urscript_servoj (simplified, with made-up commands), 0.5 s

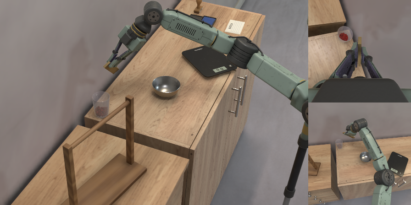R joints 80 95 -64 53 85 -77 -53, 737 -580 198, 58 -19 -79, 29 -86 42, 8. Torso joints 587. Camera 1372 896 1281, -38 -68 -62, -88 47 2
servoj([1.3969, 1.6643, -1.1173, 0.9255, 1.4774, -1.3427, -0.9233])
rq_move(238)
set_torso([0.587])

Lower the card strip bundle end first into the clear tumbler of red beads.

servoj([1.4295, 1.5733, -1.0504, 1.1267, 1.4985, -1.1589, -0.5817])
rq_move(243)
set_torso([0.588])
